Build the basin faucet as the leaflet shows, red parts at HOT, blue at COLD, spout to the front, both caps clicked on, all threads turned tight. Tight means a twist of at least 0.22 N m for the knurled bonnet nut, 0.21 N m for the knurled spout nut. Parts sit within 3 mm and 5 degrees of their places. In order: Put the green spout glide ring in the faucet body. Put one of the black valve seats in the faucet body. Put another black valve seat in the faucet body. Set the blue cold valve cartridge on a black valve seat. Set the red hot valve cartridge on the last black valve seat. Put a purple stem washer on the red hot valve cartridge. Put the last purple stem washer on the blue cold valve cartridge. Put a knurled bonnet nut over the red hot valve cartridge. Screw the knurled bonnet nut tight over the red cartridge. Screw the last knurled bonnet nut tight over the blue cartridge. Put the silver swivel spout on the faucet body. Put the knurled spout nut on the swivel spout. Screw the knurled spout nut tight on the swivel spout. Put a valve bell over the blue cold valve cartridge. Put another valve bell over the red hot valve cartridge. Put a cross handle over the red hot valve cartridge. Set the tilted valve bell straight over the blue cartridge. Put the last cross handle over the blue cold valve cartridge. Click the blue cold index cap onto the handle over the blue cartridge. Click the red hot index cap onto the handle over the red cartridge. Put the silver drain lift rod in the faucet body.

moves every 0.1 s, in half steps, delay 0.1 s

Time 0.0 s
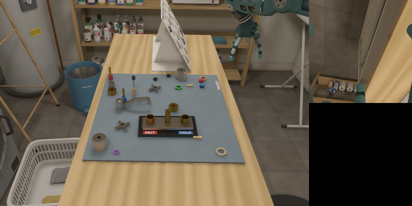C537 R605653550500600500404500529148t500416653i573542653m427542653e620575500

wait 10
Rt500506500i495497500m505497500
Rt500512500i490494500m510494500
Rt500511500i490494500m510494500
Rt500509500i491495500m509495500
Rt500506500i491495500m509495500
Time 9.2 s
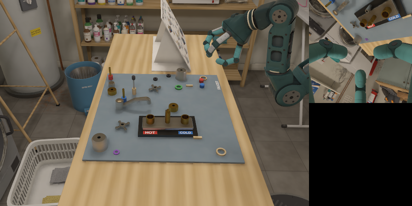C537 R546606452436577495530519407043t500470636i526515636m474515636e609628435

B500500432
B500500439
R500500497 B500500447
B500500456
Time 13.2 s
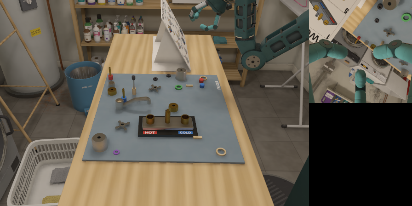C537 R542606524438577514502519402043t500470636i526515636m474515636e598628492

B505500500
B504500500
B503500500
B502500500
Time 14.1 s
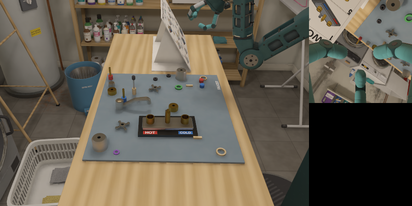C537 R541606526438577514502519402043t500470636i526515636m474515636e597628494

B503500500
hold
B503500500
B504500500
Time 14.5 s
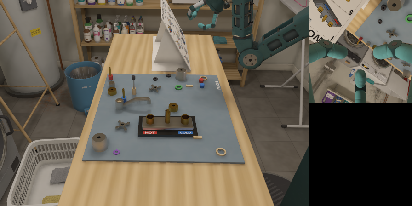C537 R541606527438577514502519402043t500470636i526515636m474515636e596628495

B504500500
B504500500
B504500500
B504500500
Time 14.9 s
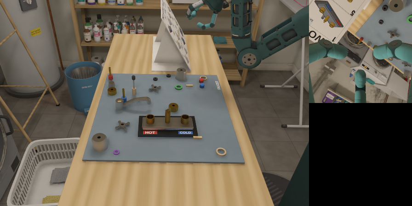C537 R540606529438577514502519402043t500470636i526515636m474515636e595628497

B505500500
B505500500
B505500500
B505500500
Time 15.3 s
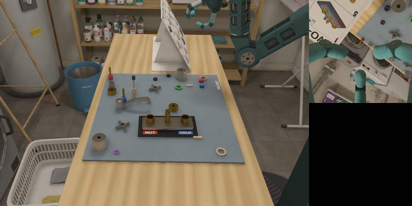C537 R539606530438577514502519402043t500470636i526515636m474515636e594628498

B506500500
B506500500
B505500500
B505500500
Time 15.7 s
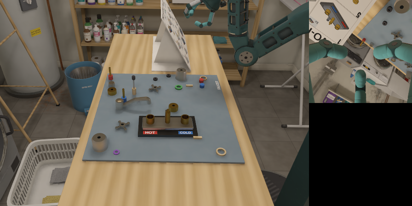C537 R538606532438577514502519402043t500470636i526515636m474515636e593628501

B505500500
B505500500
B504500500
B504500500
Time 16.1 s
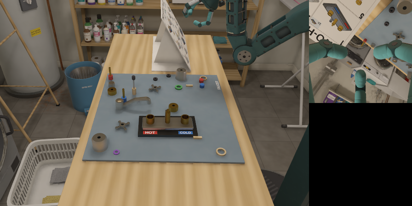C537 R537606534438577514502519402043t500470636i526515636m474515636e592628502

B504500500
B503500500
B503500500
hold
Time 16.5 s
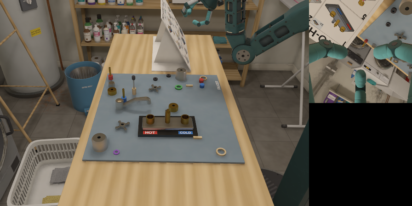C537 R536606536438577514502519402043t500470636i526515636m474515636e591628504

B502500500
hold
B501500500
hold
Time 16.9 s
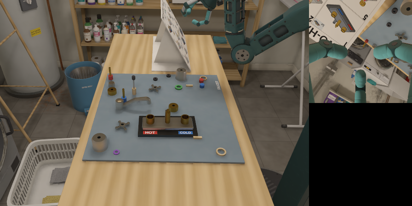C537 R536606537438577514502519402043t500470636i526515636m474515636e591628505

hold
B501500502
B501500504
B500500506
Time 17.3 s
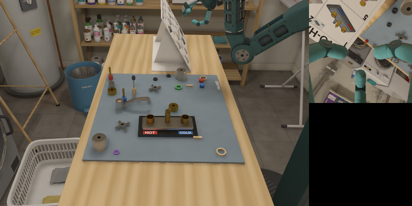C537 R535606537438577514502519402043t500470636i526515636m474515636e591628505

B499500508
B500500510
B500500511
B500500512
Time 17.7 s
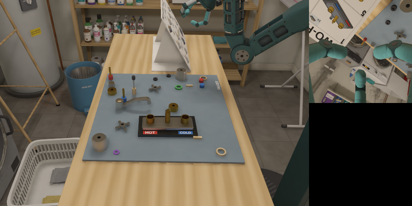C537 R534606534437577513504519402043t500470636i526515636m474515636e590628503

B500500514
B500500515
B500500516
B500500516
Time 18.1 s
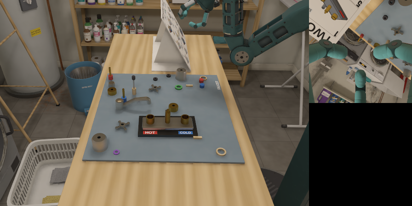C537 R531606529437577510508519402043t500470636i526515636m474515636e589628500

B500500517
B500500517
B500500517
B500500517
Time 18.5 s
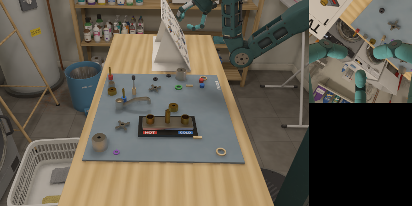C537 R528606522436577507513519403043t500470636i526515636m474515636e587628497

B500500516
B500500516
B500500515
B500500514
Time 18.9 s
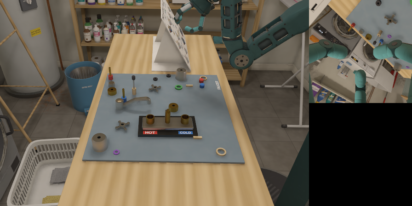C537 R526606516436577504518519404043t500470636i526515636m474515636e586628493

B500500512
B500500511
B500500509
B500500508
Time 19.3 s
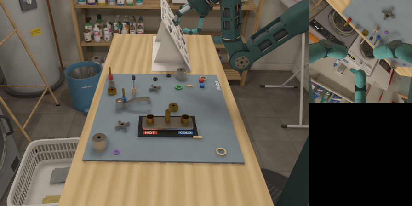C537 R524606511436577501522519404043t500470636i526515636m474515636e585628491

B500500506
B500500504
hold
B500500504
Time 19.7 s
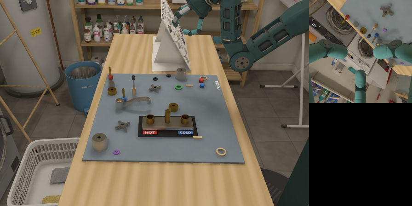C537 R523606508436577500523519405043t500470636i526515636m474515636e584628489

B500500513
B500500526
R500500497 B500500539
R499500496 B500500550
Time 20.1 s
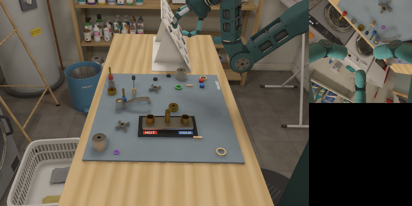C537 R522606503436577497527519406043t500470636i526515636m474515636e584628486

B500500560
B500500567
B500500572
R502500499 B500500574
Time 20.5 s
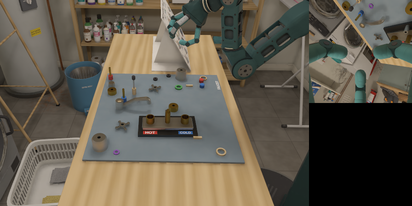C537 R518606478438577486543519412043t500470636i526515636m474515636e582628473

B500500574
B500500571
R500500500 B500500565
B500500557
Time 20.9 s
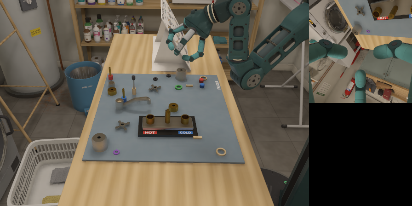C537 R519606447442577472562519424043t500470636i526515636m474515636e583628456

B500500547
R500500503 B500500536
B500500523
B500500510
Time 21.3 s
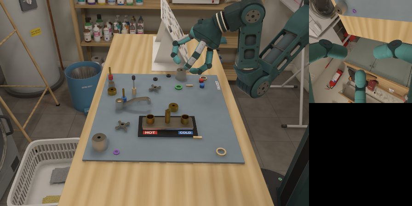C537 R524606425447577464573519435043t500470636i526515636m474515636e586628444

R498500504
hold
hold
hold
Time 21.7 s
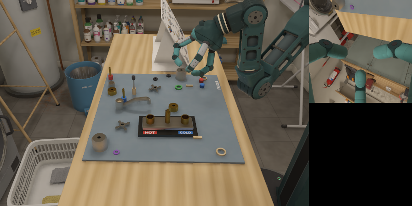C537 R524607425448577463574519435043t500470636i526515636m474515636e586628444

hold
R501508520503504497500
R501518546506508492500
R501534564508512488500
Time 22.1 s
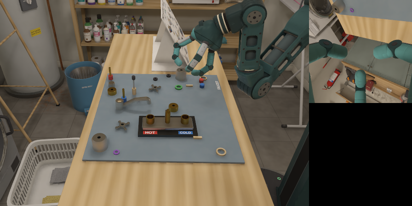C537 R525608428448578466573519434043t500470636i526515636m474515636e586629445

R500550572510514487500
R501560577511516485500
R503562578510516484500
R503562578509516482500
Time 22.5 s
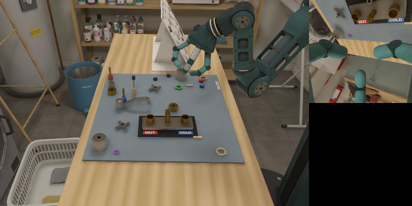C537 R525619444454586477567517428043t500470636i526515636m474515636e587633453

R501562577510516481500
R500560575509518480500
R500558575508518478500
R501560577508518478500
